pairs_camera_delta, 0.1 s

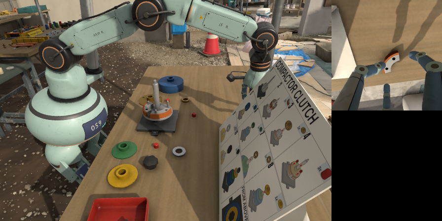R 326 -20 807, 14 80 58, 67 -51 54, 77, tips 0 -12 146, 55 32 146, -55 32 146. Base. Camera 480, -6 -85 -52

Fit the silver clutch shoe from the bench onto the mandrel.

position x=+4 y=+25 z=+11 rotation rx=-0.1 ry=+0.1 rz=-0.1 grip=-1 thumb thumb_x=+0 thumb_y=-1 thumb_z=+0 index index_x=+0 index_y=+0 index_z=+0 middle middle_x=+1 middle_y=+0 middle_z=+0 | base forward=+0 left=+0 turn_left=+0.0
